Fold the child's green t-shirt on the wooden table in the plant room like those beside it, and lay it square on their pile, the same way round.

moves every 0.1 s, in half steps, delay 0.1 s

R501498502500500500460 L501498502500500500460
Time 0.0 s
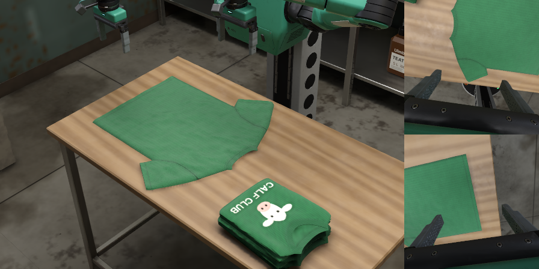C537 R419734678500600500430500572110e403692769 L513716638500600500430500572110e601677612

R496502497500506500460 L487502491500506500460
R491506491500514500460 L467510474500514500460
R488512484500520500466 L451518460500520500466
R485514483500524500500 L444520454500524500500
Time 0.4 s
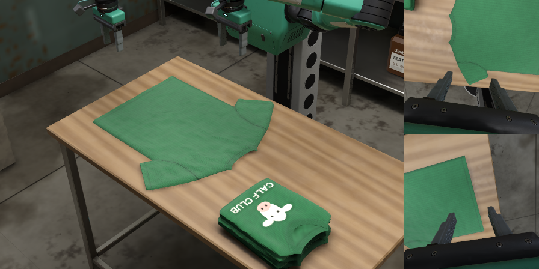C537 R418735676500600500437500577044e404692767 L507718633500600500437500577070e596678611

R485516483500526500500 L440522451498526501500e448508490
R485518483498528501500 L438524451498528501500e445508492
R484520481498530501500 L437528449500530500500e442512491
R483520479500532500500 L436530447500532500500e439518490
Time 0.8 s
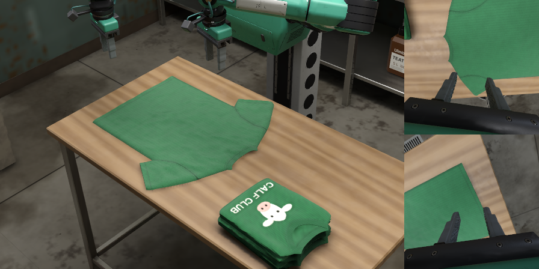C537 R414739672500600500454500589044e404693764 L494723622500600500454500589044e586680609

R483522479500532500500 L435534445498532501500e438520493
R484526481500534500500 L436536447499534503500e438524493
R484526481498536501500 L437538449499536503500e437526494
R484526481498536501500 L438540451498536501500e436526496
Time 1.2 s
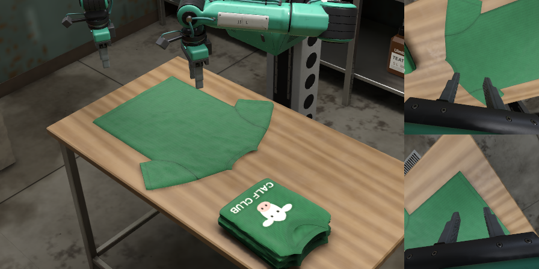C537 R411745667500600500477500597044e405695760 L480731610500600501477499597044e573684607

R485530483500534500500 L440544451498536501500e437530498
R485532483500536500500 L444546454498536501500e437532500
R488534484500538500500 L446548455498536501500e438534502
R488534486500538500500 L448550459498536501500e439534503
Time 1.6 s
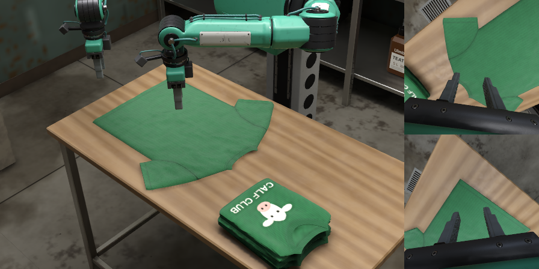C537 R407752663500600500503500600044e405698756 L468741600501600500503500600044e561691607

R489536487498536501500 L453550463501536502500e442534504
R490536489498536501500 L456550466501538502500
R493538490500534500500 L462552468498536501500
R493536490500534500500 L463554471498536501500
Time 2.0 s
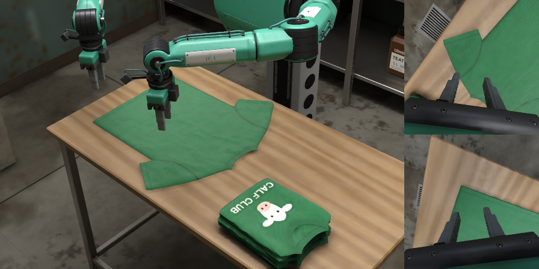C537 R405759660500600500526500597044e405700755 L459751593500600501526499596044e553696608

R491538491500534500500 L470554475498534501500
R494538492500534500500 L473554478498532501500
R497536495500532500500 L476552483499532503500
R496534497499530503500 L479550484501530502500e465532511
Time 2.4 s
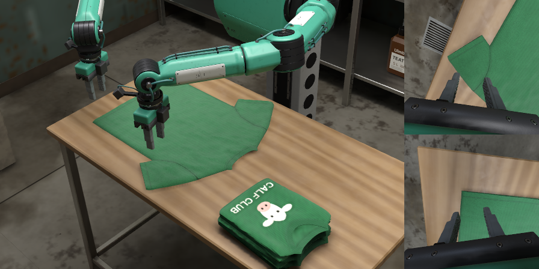C537 R404767658501600500549499587044e406704752 L453763587500600500549500587044e545704609

R496534497498528501500 L485546487500528500500
R499532498500526500500 L486544489498526501500
R499530498500524500500 L489546492498526501500
R499528498500522500500 L492540493500522500500
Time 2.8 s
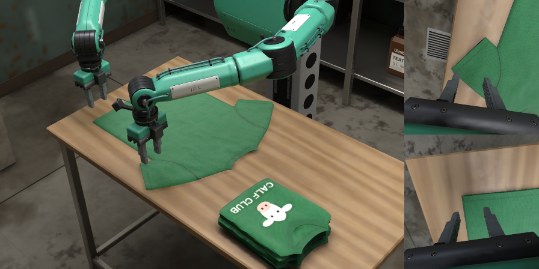C537 R403774657500600500565500576044e406707751 L449773584500600500566500575044e540710610

R498520501500516500500 L496528496500516500500
R501508502
R501500502498502501500 L502500504
hold
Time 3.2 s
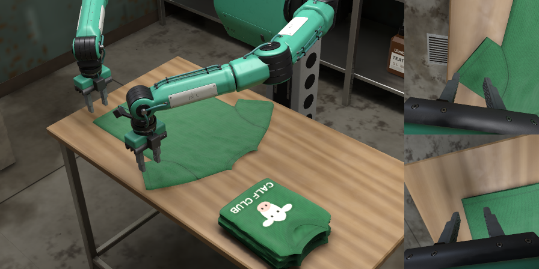C537 R403778657500600500572500569044e406709750 L448778583500600500573500569044e537714611

hold
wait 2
R504496503 L502496504
hold
hold
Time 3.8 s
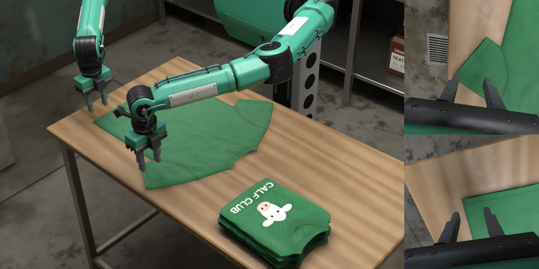C537 R403778657500600500572500569044e405709750 L448778584500600500572500569044e537714611

hold
R501502502500500500496 L503502501
R502510504 L504510503
R502520504 L504520503
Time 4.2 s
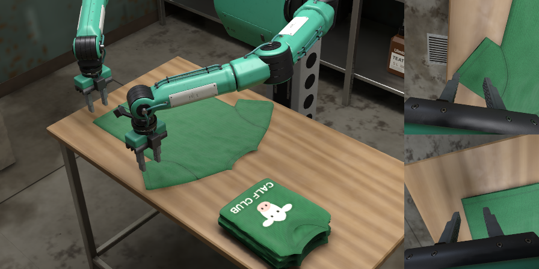C537 R403779657500600500572500569040e405709750 L448778584500600500572500569044e537714611

R502528504 L504528503
R502534504 L504532503
R502536504 L504536503e491516504
R502534504e503516487 L504534503
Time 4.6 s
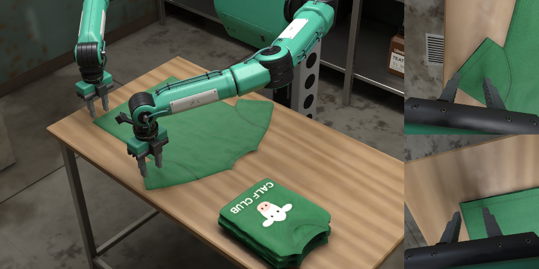C537 R403785658500600500572500569040e405712750 L448785584500600500572500569044e538717610

R502532504 L504530503
R503522501 L504522503
R502516504 L504514503
R501506502 L501506502
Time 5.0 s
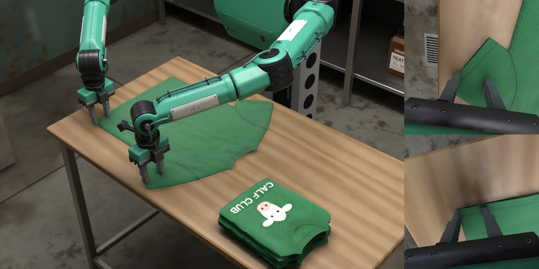C537 R403791658500600500572500569040e405715749 L449791584500600500572500569044e537719611

hold
hold
hold
R504500504500500500490 L507504505500500500490
R508500507 L509502509
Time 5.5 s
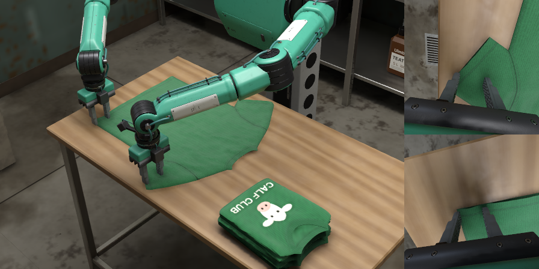C537 R403792658500600500572500569040e405715749 L449791584500600500572500569044e537719611

L508502507500500500497
hold
hold
hold
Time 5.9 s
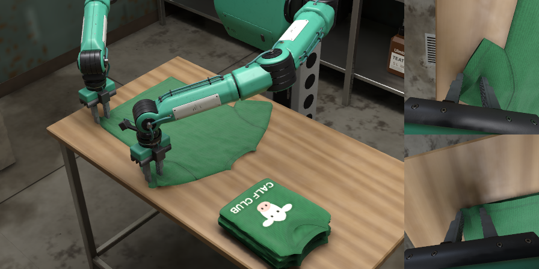C537 R404792659500600500572500569030e405715750 L450791585499600500572501569032e539719610

hold
hold
R505500506500500500490 L508502507501500497490
R509500509 L512502510
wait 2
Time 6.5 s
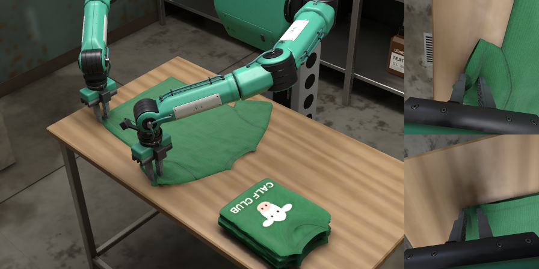C537 R405791660500600500572500569020e405715751 L451791586500600500572500569022e540719609

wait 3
R504500504500500500490 L505502506500500500490
R508500507500500500490 L509502509500500500490
R509500509500500500493 L512502510500500500490
R506502508500500500495 L510502506500500500494
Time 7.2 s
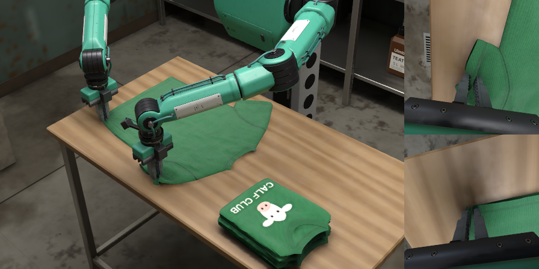C537 R405791660500600500572500569010e404715751 L451791587500600500572500569012e541718609

R504500504 L507502505500500500495
hold
hold
R501502502500500500490
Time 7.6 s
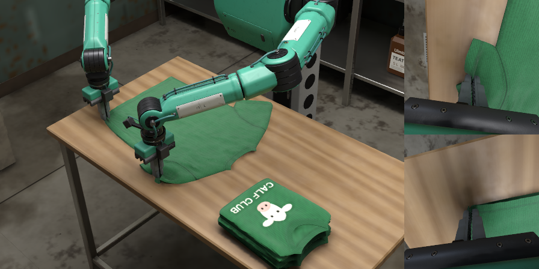C537 R406791661500600500572500569004e404715752 L452791587499600499572501569004e543718608

hold
hold
R501492502497500504500 L502484504498500501500
R501484502495500507500 L504466504494500505500
R502480504491502509500 L508452507491500509500
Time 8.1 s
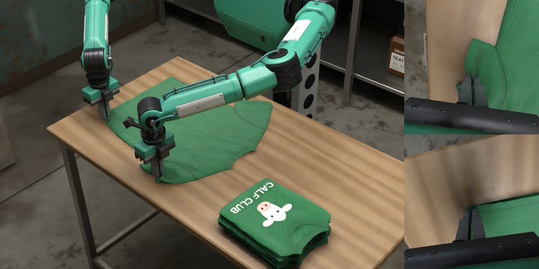C537 R406791661500600499572501569004e404714752 L452790587499600499572501569004e543718608

R505480506489502510500 L512450510491500509500
R505480506490500512500 L512450516492500511500e531470491
R505482506490500512500 L516452519492500511500e536470491
R508482507490500512500 L524452522490500512500e542470490
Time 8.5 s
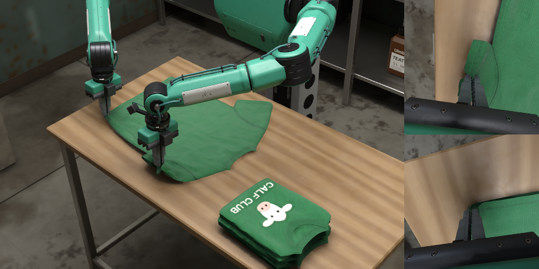C537 R407787662493599493572510569004e403711756 L454781589493599493572510569004e550712606

R509482509488500512500 L529454528487500511500
R510482511488500512500 L535458534487500511500
R512484514488500512500 L537460539488500512500
R513486513488500512500 L541466542489500514500
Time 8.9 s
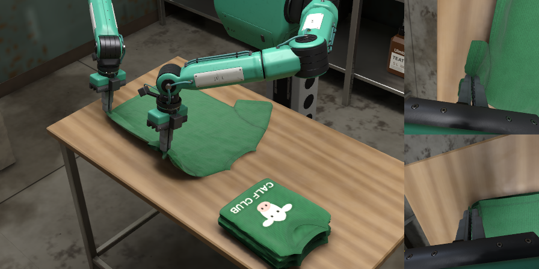C537 R408784663484598485571522567004e402708761 L460771594485598485571522567004e561705604

R514488515488500512500 L545472545488500512500
R514492515488500512500e497486517 L548478548488500512500e552484497
R515494517487500513500 L549486549488500512500
R515494517487502513500 L550494551488500512500
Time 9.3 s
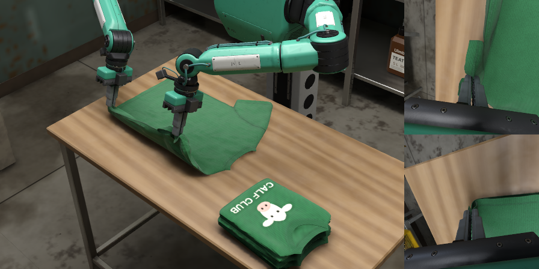C537 R411782666475594476568535565003e401704767 L470765605474593475567536565004e577701602

R515498517488502512500 L550502551488500512500
R514502515488500512500 L549508549488500512500
R514502515488500512500 L545514545490500512500
R510500511491500509500 L529510531493500508500e518504500
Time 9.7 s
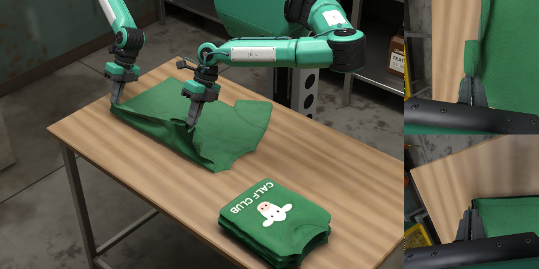C537 R414782669467589469565545561003e400704769 L479766614467589468564546561004e584702602

R504500504
hold
hold
L501500502
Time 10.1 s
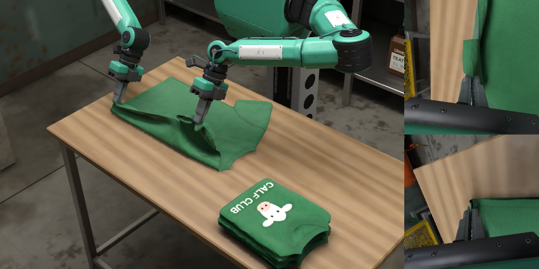C537 R415782670464587465563550559003e400705770 L482767617463586465562550560004e587702602

hold
hold
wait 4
R505502506496500506500 L517510516496500504500
R510506511490500512500 L531524531491500509500
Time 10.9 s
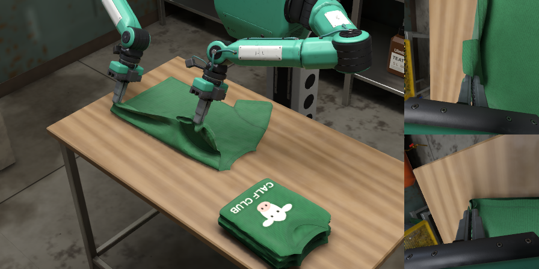C537 R415782670464586465563550559003e400705770 L482767617463586465562551560004e587702602

R511508513488500512500 L537532538488500512500
R510508511488500512500 L531534531488500512500
R507510510488500512500 L526540525487500511500
R505512506488500512500e497510499 L519540520489500510500
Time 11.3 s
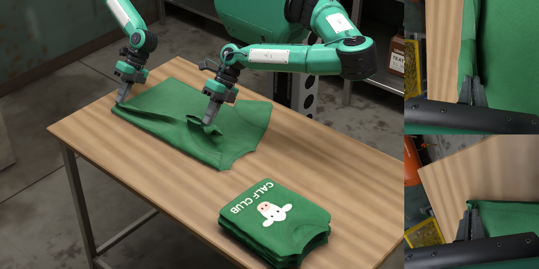C537 R417784672456580459558560555003e399707771 L489775624457580459558560555004e591707601

R505512506489500510500 L515538517490500512500
R504510504491500509500 L513538513492500511500
R502510504491500509500 L509536509491500509500
R501508502493500508500 L504532504492500506500e488526499
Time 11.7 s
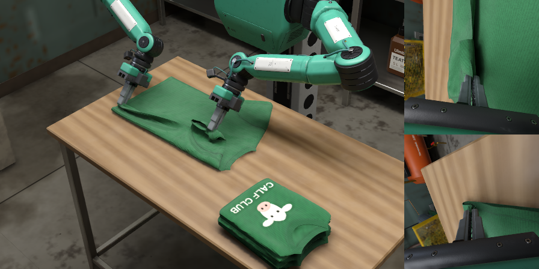C537 R418787673451573453553569550003e399710771 L492784627450573453553569550004e590716600

R502506504496500506500 L502520504496500504500e491514500
Le494504501
R501496502498500501500
L501498502
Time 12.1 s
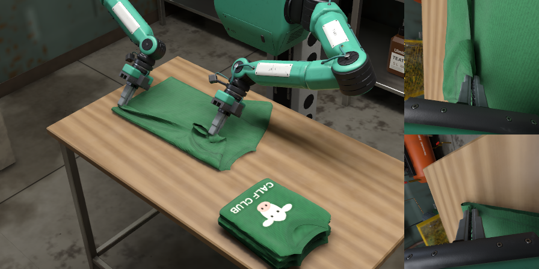C537 R418788673449571451551571549003e399711770 L492787627449571451551571549004e590717600

hold
hold
hold
hold
R497492499500500500519 L497492499498500501518
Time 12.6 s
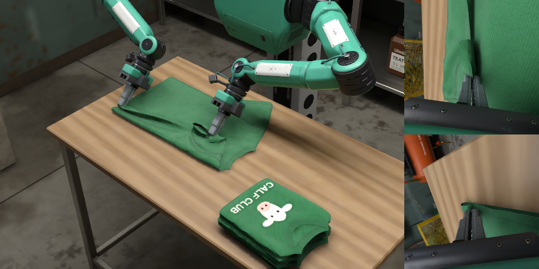C537 R418788673449571451551571549003e399711771 L492787627449571452551570549004e590718600

R496488496 L496488496
R497488499 L497488499
R504492504 L504492504502500499500
R514494515503500496500 L514494515504500496500
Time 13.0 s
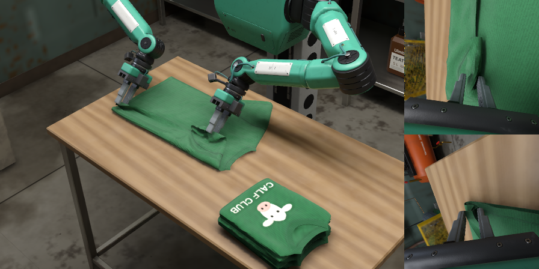C537 R418786673449571451551571549022e399710771 L492785627449571451551571549022e590717600

R525496523509500491500 L525496523509500491500
R532496533513500487500 L532494533513500485500
R539492539517500480500e504476507 L539492539517500480500
R541486542520500477500 L541486542521500479500
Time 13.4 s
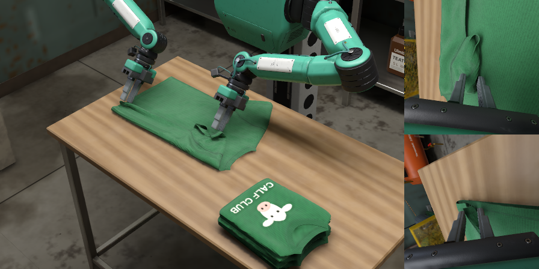C537 R423786678454578456556563554022e399709772 L497785632455578457556563554022e591715600

R542480540522500476500 L540480540522500478500e509466505
R537476533521500479500 L533476535521500479500
R526476525518500482500 L526476525517500480500
R513484513510500488500 L514484515510500488500
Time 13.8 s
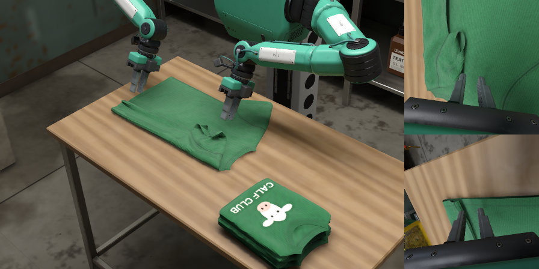C537 R431782685468589469565545562022e399703775 L505781640467589469565545562022e593709601

R505494506504500496500 L505494506
R501498502
hold
hold
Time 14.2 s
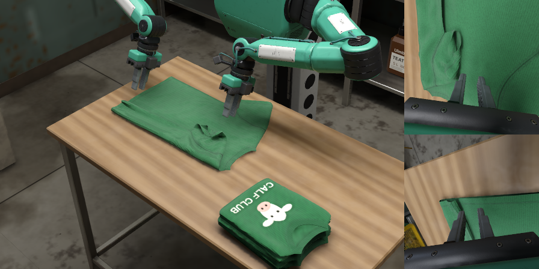C537 R432780686471591472566541563022e399701776 L506780640471591472566541563022e594707601

hold
R490498494505500493484 L487498487507500492485
R478500482513500485500 L469496469513500485500
R463504469519500479500 L450496449519500479500
R455510462522500478500 L440502438522500478500
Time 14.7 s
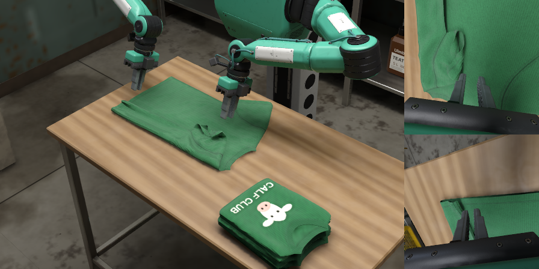C537 R430780684475594476568535565003e400701775 L503779637475594476568534565022e592706601

R454514460523500475500 L438510437522500478500e445494498
R460518464522500476500 L443518443521500479500
R468522471517500480500 L458526460517500480500
R477526480513500487500 L476534478515500486500
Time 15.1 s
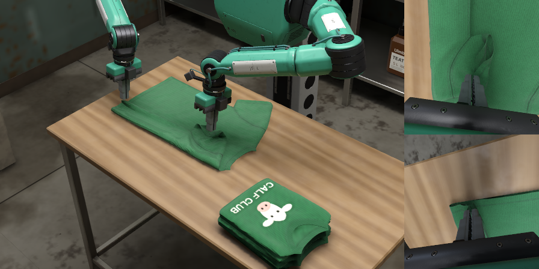C537 R420783676492599492572511569003e400705767 L490781624492599492572512568003e581706601

R489526492509500491500 L494532492509500491500
R501522502504500496500e503514483 L506524504504500496500
R510514511e500506496 L518512518
R517504516500500500500e499500503 L527504527
